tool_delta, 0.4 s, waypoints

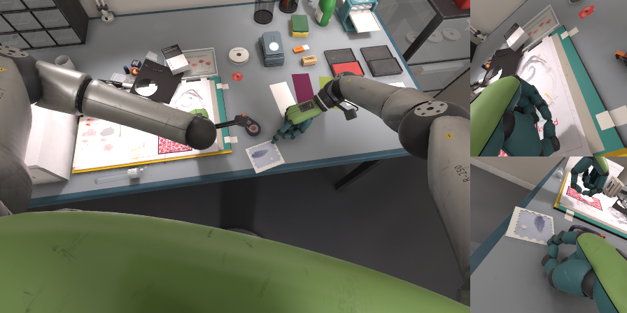R 184 694 369, -14 94 -32, -98 -17 -9, 0, tips 32 78 94, 29 110 121, 6 40 64, -10 38 59, -22 37 55. L -93 648 361, 0 100 1, 29 1 -96, 0, tips 17 -35 106, 19 -54 107, 7 -44 72, -10 -40 65, -21 -39 58. Camera 681, 0 92 40, 100 0 0

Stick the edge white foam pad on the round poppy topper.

R499498505502500501500t500500500i497492502m500500500r500500500l501500501 L443461503500500527500t500495501i500503501m500500502r500500501l500500501
